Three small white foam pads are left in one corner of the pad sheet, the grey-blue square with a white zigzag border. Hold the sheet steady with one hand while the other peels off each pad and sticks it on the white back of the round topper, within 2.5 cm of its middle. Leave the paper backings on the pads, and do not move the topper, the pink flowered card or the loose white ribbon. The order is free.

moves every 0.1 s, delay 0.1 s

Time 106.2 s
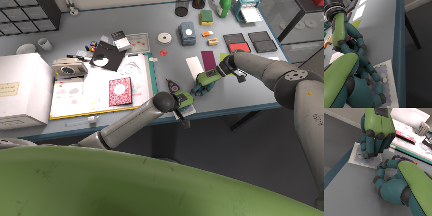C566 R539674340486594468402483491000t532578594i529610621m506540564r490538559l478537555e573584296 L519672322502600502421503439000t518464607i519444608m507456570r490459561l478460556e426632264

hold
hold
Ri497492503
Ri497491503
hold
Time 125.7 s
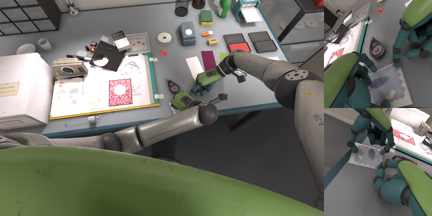C566 R539674340486594468402483491000t532578594i529610621m506540564r490538559l478537555e574584296 L517669324497600505553506415041t515492617i515415618m507456574r490460566l478461559e451631272

Ri497491504
hold
Ri497491503
Ri498493503
hold
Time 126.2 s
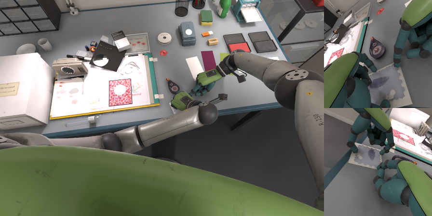C566 R539674340486594468402482491000t532578594i529610622m506540564r490538559l478537555e574584296 L517669324497600505553506415041t515492617i515415618m507456574r490460566l478461559e451631272

Ri498493502
Ri497490503
hold
Ri497493502
hold
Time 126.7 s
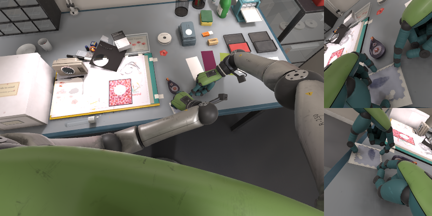C566 R539674340486594468402482491000t532578594i529610622m506540564r490538559l478537555e574584296 L517669324497600505553506415041t515492617i515415618m507456574r490460566l478461559e451631272

hold
Ri497492502
hold
hold
hold
